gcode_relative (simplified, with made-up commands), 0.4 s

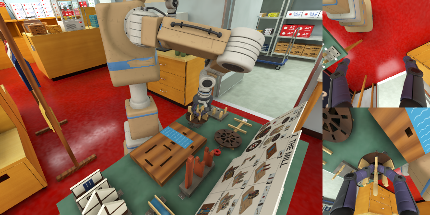R 284 -230 102, 7 25 -97, -96 28 0, 0, tips 0 -10 145, 0 7 146. L 318 316 363, 0 0 -100, -1 100 0, 126, tips 0 75 146, 0 -74 147. Base. Camera -70 -834 597, 20 81 -55, 96 -27 -4

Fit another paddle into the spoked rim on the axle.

T1 G91 G1 X-1.2 Y-0.1 Z-6.5 A0.0 B0.0 C0.0 S0.0
